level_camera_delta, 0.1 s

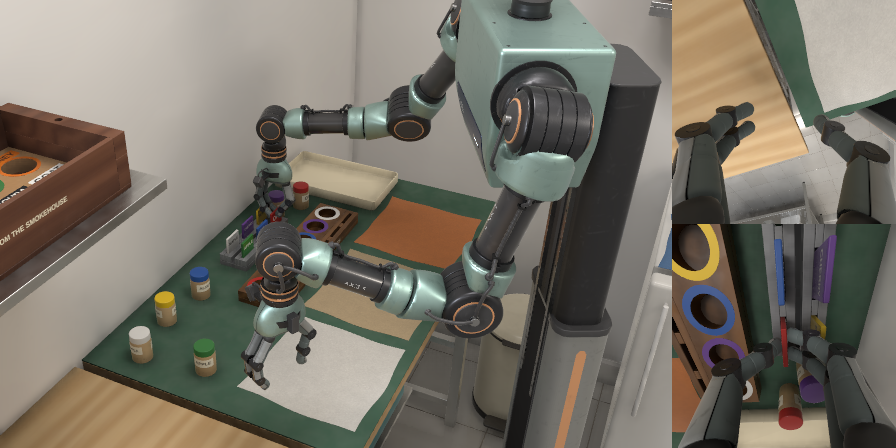R -130 1038 1681, 0 100 0, -91 0 42, 1, tips 0 -9 145, 12 9 146, -12 9 146. L -75 927 1005, 0 100 0, 77 0 63, 66, tips 0 42 146, 12 -41 146, -12 -41 146. Base. Camera 1106, 1 54 84, 100 -2 0

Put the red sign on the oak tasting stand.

R500482500500500500499t500511495i500492497m500492497 L500500500500500500501t500501500i500500500m500500500
